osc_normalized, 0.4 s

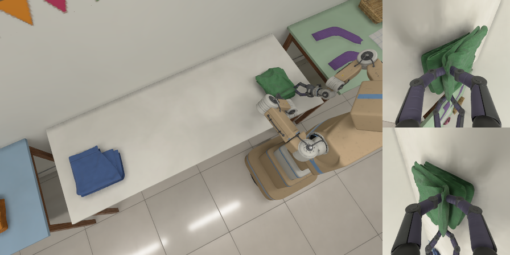R 423 -117 73, 69 22 -69, -70 -2 -71, 2, tips 0 -13 145, 0 6 142. L 419 39 73, 68 -33 -66, 70 2 71, 3, tips 0 12 144, 0 -7 143. Base. Camera 36 865 1512, 30 -13 -94, -44 -90 -2

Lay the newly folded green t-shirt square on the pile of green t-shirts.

[-0.015, 0.002, -0.008, 0.006, -0.003, 0.001, 1.00, 0.000, 0.000, 0.000, 0.000, 0.000, 0.000, -0.011, 0.000, -0.010, 0.003, -0.011, 0.000, 1.00, 0.000, 0.000, 0.000, 0.000, 0.000, 0.000, 0.000, 0.000, 0.000]
